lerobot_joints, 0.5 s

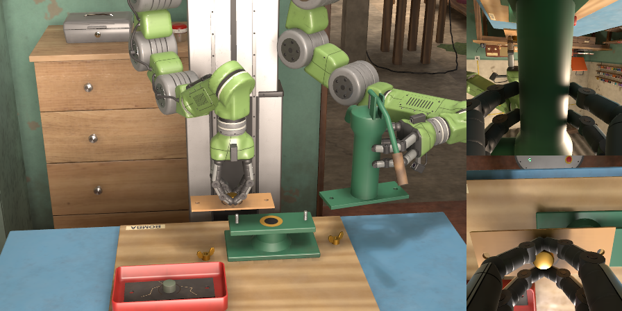R joints -24 -11 67 62 109 160 41, 462 -31 134, -1 0 -100, -2 100 0, 0, tips 19 -5 146, 18 5 147, -18 4 146, -18 -6 146. L joints 44 -13 69 36 152 -156 -113, 471 260 235, 31 -94 -10, 95 32 -1, 51, tips 19 32 146, 18 -34 146, -18 -34 146, -18 33 146. Torso joints 745. Base. Camera 1903 -97 864, -91 4 -40, 5 100 -1
{"right_j1.pos": -23.7, "right_j2.pos": -11.5, "right_j3.pos": 66.8, "right_j4.pos": 61.7, "right_j5.pos": 109.0, "right_j6.pos": 160.4, "right_j7.pos": 41.4, "right_grip.pos": 0, "right_thumb_x.pos": 19.0, "right_thumb_y.pos": -4.6, "right_thumb_z.pos": 146.2, "right_index_x.pos": 18.4, "right_index_y.pos": 5.0, "right_index_z.pos": 146.8, "right_middle_x.pos": -18.4, "right_middle_y.pos": 4.1, "right_middle_z.pos": 146.4, "right_ring_x.pos": -18.4, "right_ring_y.pos": -5.6, "right_ring_z.pos": 146.3, "left_j1.pos": 44.0, "left_j2.pos": -13.1, "left_j3.pos": 69.3, "left_j4.pos": 36.4, "left_j5.pos": 151.6, "left_j6.pos": -155.6, "left_j7.pos": -112.9, "left_grip.pos": 40, "left_thumb_x.pos": 19.0, "left_thumb_y.pos": 32.5, "left_thumb_z.pos": 146.0, "left_index_x.pos": 18.4, "left_index_y.pos": -34.1, "left_index_z.pos": 146.0, "left_middle_x.pos": -18.4, "left_middle_y.pos": -33.6, "left_middle_z.pos": 146.3, "left_ring_x.pos": -18.4, "left_ring_y.pos": 33.1, "left_ring_z.pos": 146.2, "t1.pos": 745.4, "forward.pos": 0.0, "left.pos": 0.0, "turn_left.pos": 0.0}

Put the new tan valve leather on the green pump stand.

{"right_j1.pos": -32.1, "right_j2.pos": 4.7, "right_j3.pos": 49.2, "right_j4.pos": 62.1, "right_j5.pos": 113.8, "right_j6.pos": 155.4, "right_j7.pos": 54.4, "right_grip.pos": 0, "right_thumb_x.pos": 18.3, "right_thumb_y.pos": 16.7, "right_thumb_z.pos": 133.7, "right_index_x.pos": 18.4, "right_index_y.pos": -26.3, "right_index_z.pos": 126.4, "right_middle_x.pos": -18.4, "right_middle_y.pos": -27.7, "right_middle_z.pos": 125.5, "right_ring_x.pos": -18.4, "right_ring_y.pos": 24.7, "right_ring_z.pos": 126.8, "left_j1.pos": 44.0, "left_j2.pos": -13.7, "left_j3.pos": 70.0, "left_j4.pos": 36.8, "left_j5.pos": 152.1, "left_j6.pos": -155.7, "left_j7.pos": -112.6, "left_grip.pos": 28, "left_thumb_x.pos": 18.5, "left_thumb_y.pos": 4.3, "left_thumb_z.pos": 136.0, "left_index_x.pos": 18.4, "left_index_y.pos": 6.8, "left_index_z.pos": 129.5, "left_middle_x.pos": -18.4, "left_middle_y.pos": 7.0, "left_middle_z.pos": 129.7, "left_ring_x.pos": -18.4, "left_ring_y.pos": -7.5, "left_ring_z.pos": 129.7, "t1.pos": 746.1, "forward.pos": 0.0, "left.pos": 0.0, "turn_left.pos": 0.0}
